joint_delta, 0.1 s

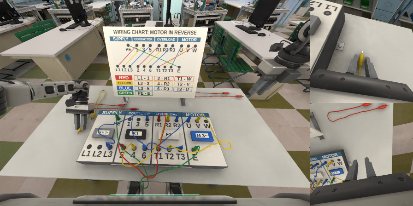R joints 100 75 -94 100 -87 95 -155, 412 -400 215, 0 0 -100, 0 -100 0, 21. L joints 77 43 -116 60 -72 100 10, 360 378 16, -71 6 -70, 8 100 0, 21. Torso joints 428. Base. Head 0 50. Camera 117 0 497, 64 0 -77, 0 -100 0

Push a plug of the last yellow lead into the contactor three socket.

R500499500500500500500500 L499498500498501499500479 B500500500 E499500
